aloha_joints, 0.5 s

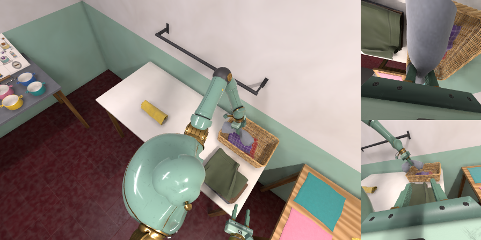R joints 61 40 -77 114 -70 27 -63, 384 48 344, 0 98 -21, 100 0 1, 48. L joints 6 119 -58 113 -38 14 -58, 289 545 224, 38 -10 -92, 25 97 0, 20. Torso joints 426. Base. Camera 86 -154 1288, -16 49 -86, 91 40 6
[0.108, 2.073, -1.016, 1.972, -0.663, 0.238, -1.004, 0.18, 1.057, 0.693, -1.344, 1.982, -1.213, 0.477, -1.098, 0.44, 0.426, 0.000, 0.000, 0.000]

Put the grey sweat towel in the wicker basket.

[0.115, 2.075, -1.022, 1.976, -0.663, 0.239, -1.009, 0.11, 1.057, 0.695, -1.345, 1.986, -1.215, 0.474, -1.095, 0.44, 0.426, 0.037, 0.016, -0.010]
